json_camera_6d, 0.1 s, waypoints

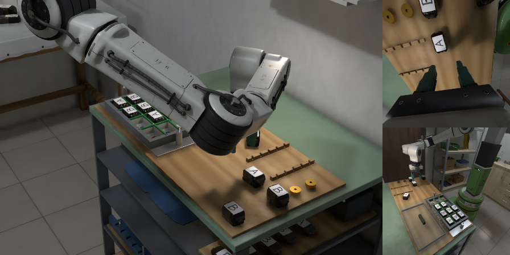R 128 41 1417, -1 85 52, -86 25 -43, 49. Base. Camera 871, 1 -86 -52
{"arm": {"position": [0.128, 0.041, 1.417], "rotation": [0.502, 0.456, -0.735, -0.865, 0.254, -0.433], "gripper": 0.049}, "base": [0.000, 0.000, 0.000]}

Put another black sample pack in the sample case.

{"arm": {"position": [0.188, 0.083, 1.349], "rotation": [0.484, 0.455, -0.747, -0.875, 0.244, -0.418], "gripper": 0.049}, "base": [0.000, 0.000, 0.000]}
